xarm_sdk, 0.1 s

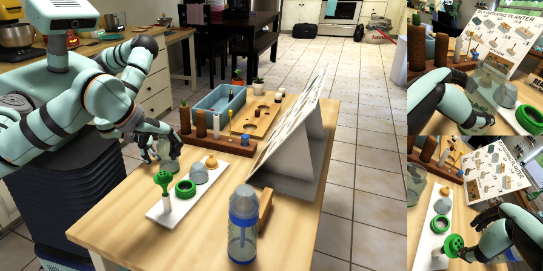R 608 -269 975, 0 0 -100, 74 67 0, 42, tips 13 12 104, 18 66 106, 3 67 105. L 535 -104 861, 74 -45 -50, -52 -85 0, 53, tips 13 -8 105, 18 -73 105, 4 -73 105. Base. Camera 875 -727 1331, -29 81 -51, 95 31 -4
right.set_servo_cartesian([607.8, -269.3, 974.7, -179.8, 0.0, 132.1])
right.set_gripper_position(438)
right.move_thumb(12.8, 12.3, 104.3)
right.move_index(17.7, 66.2, 105.6)
right.move_middle(3.4, 66.6, 105.3)
left.set_servo_cartesian([535.5, -104.0, 861.4, -179.9, -59.7, -31.6])
left.set_gripper_position(560)
left.move_thumb(13.5, -7.6, 104.5)
left.move_index(17.8, -73.0, 105.2)
left.move_middle(3.9, -73.5, 105.3)
base.move(0.0, 0.0, 0.0)

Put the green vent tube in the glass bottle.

right.set_servo_cartesian([610.0, -271.0, 974.2, -179.8, 0.0, 132.1])
right.move_thumb(12.8, 12.1, 103.6)
right.move_index(17.7, 66.4, 105.6)
right.move_middle(3.5, 66.8, 105.3)
left.set_servo_cartesian([535.8, -104.0, 860.3, -180.0, -59.6, -31.5])
left.set_gripper_position(403)
left.move_thumb(17.2, -54.5, 86.8)
left.move_index(17.0, -41.3, 98.7)
left.move_middle(3.3, -56.0, 101.9)
